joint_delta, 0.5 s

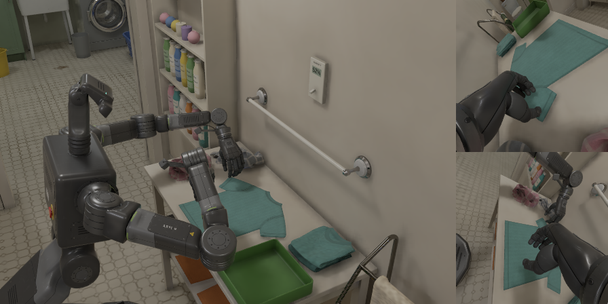R joints 84 43 -62 128 78 -76 22, 400 -59 903, 0 0 -100, 50 87 0, 36, tips 15 21 124, 21 72 125, 4 72 125, -12 73 122, -28 75 109. L joints 84 29 -68 55 105 -80 -68, 617 157 803, 0 0 -100, 0 100 0, 36, tips 15 -22 124, 21 -72 125, 4 -73 125, -12 -73 122, -28 -75 109. Torso joints 183. Base. Camera -72 -1310 1841, 37 78 -50, 90 -44 -2

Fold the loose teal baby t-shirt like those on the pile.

R467405451435472535407495t500505499i500498500m500499500r500498500l500500500 L501487501467499496479499t500500500i500500500m500500500r500500500l500501500 B500500500
